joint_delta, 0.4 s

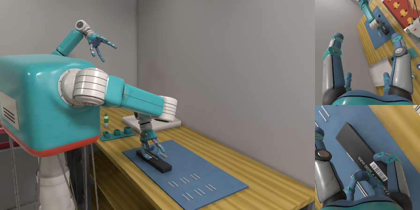R joints 67 20 -84 77 67 -98 -10, 425 -140 42, -6 -42 -91, 12 90 -42, 67, tips 0 -98 106, 27 0 123, 0 -17 79, -27 0 123. L joints 56 64 -5 89 -61 97 -142, 459 297 507, 14 -81 -57, -97 0 -25, 126, tips 0 73 123, 73 0 123, 0 -73 123, -73 0 123. Torso joints 522. Camera -359 -981 619, 67 69 -27, 72 -69 1

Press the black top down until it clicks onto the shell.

R512511512518511483502499t500500499i498500499m500500500r501500499 L500500500499500500500500
